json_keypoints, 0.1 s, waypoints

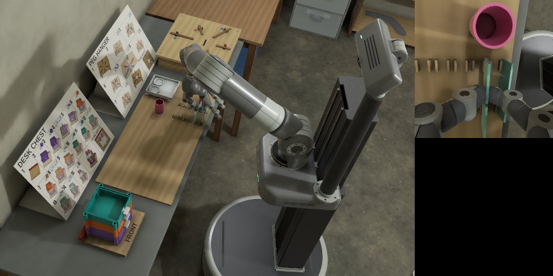R 392 -337 56, -16 4 -99, -95 26 16, 0, tips 0 -7 173, 30 104 172, 0 11 177, -30 104 172. Base. Camera 458 1107 1608, -6 -63 -77, -100 -3 9
{"arm": {"points": [410.3, -341.6, 174.3, 401.1, -339.4, 54.2, 382.1, -334.2, 57.4], "thumb": [0.0, -7.2, 173.0], "index": [30.3, 104.2, 171.9], "middle": [0.0, 11.4, 176.7], "ring": [-30.3, 104.0, 172.1]}, "base": [0.0, 0.0, 0.000]}

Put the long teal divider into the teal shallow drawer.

{"arm": {"points": [428.3, -306.1, 217.6, 419.7, -304.7, 97.5, 400.3, -301.3, 100.6], "thumb": [0.0, 20.3, 155.3], "index": [30.3, 97.4, 175.1], "middle": [0.0, -35.5, 143.2], "ring": [-30.3, 98.7, 175.1]}, "base": [0.0, 0.0, -0.001]}
